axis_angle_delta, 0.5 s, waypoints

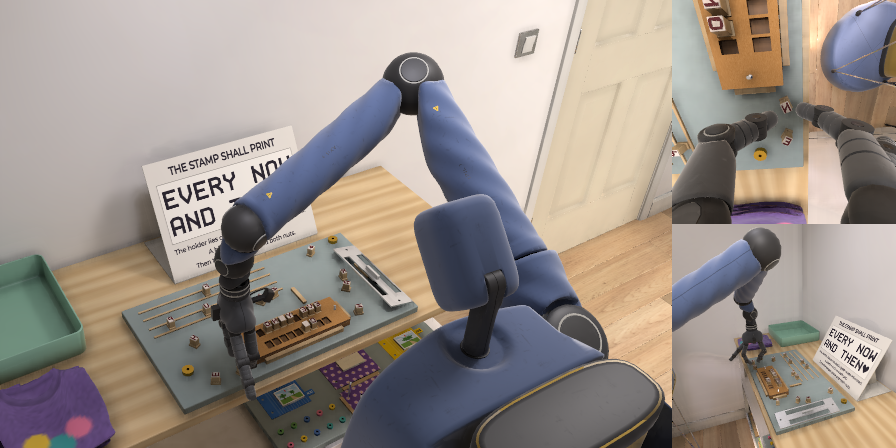R 571 133 75, 0 0 -100, -99 11 0, 73, tips 0 -20 176, 15 25 178, -15 126 155. Base. Camera -498 650 1310, 66 -46 -60, -54 -84 6

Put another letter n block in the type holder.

position: -0.3 -0.2 -2.3; rotation: 0.12 0.08 -0.99 0.5; gripper: 7.3; thumb: 0.0 0.0 0.0; index: 0.0 0.0 0.0; middle: 0.0 0.0 0.0
base: 0.0 0.0 0.0
